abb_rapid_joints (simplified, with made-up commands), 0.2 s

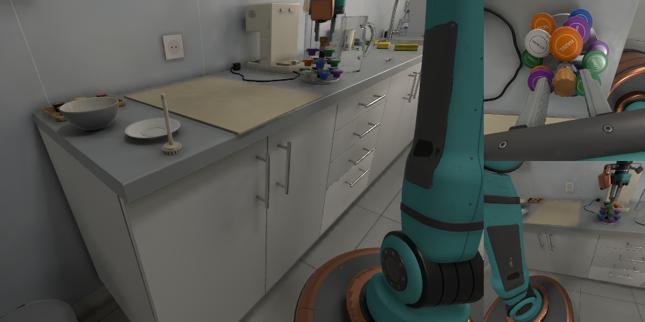R joints 47 9 85 0 86 -150, 532 -510 1001, 0 0 -100, -97 -23 0, 38. Camera 109 511 1085, 55 -69 -47, -79 -61 -3
MoveAbsJ [47.3,9.3,84.6,0.1,85.8,-150.3], v10, fine, tool0;
g_MoveTo 38.1;

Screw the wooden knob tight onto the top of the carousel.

MoveAbsJ [47.2,9.2,84.7,0.1,85.8,-165.9], v10, fine, tool0;
